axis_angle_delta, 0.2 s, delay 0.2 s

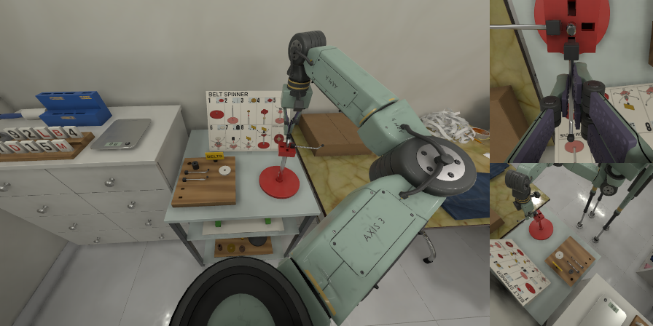R 738 -189 250, 4 -1 -100, 17 99 -1, 4. Base. Head -3 45. Camera 237 -4 586, 70 -4 -71, -5 -100 0

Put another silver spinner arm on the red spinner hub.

position: 0.0 0.0 -1.4; rotation: 1.00 -0.02 -0.01 0.5; gripper: 0.0
base: 0.0 0.0 0.0
head: 0.1 0.0
